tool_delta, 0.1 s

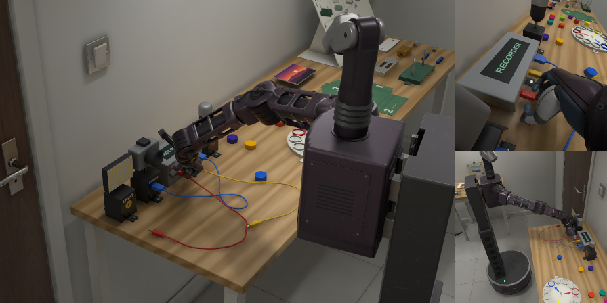R -125 1086 1644, -46 88 13, 61 21 76, 15, tips 13 19 90, 14 61 92, 5 33 65, -8 34 51, -18 31 47. Base. Camera 1128, 1 52 85, 100 -2 0

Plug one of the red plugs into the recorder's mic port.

R498499491499501501501t501500500i500500500m500504498r500500503l500500501 B500500500
